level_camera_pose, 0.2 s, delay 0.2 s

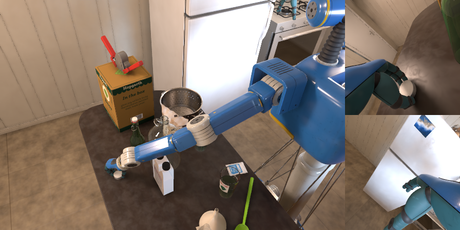R 619 621 1440, 0 100 0, -45 0 89, 96, tips 15 -12 123, 21 106 124, 4 106 125. L -263 1102 737, 0 100 0, 95 0 -32, 38, tips 15 -15 125, 24 -69 126, 7 -68 126. Base. Camera 2017, 0 69 72, 100 0 0
R655655610500600500455500589096t500500500i500500500m500500500 L434775434500600500595500468038t500500500i500500500m500500500 B500500500

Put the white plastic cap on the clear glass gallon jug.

R654655610500600500455500589096 L434775434500600500595500468022t501489499i499503499m500503499
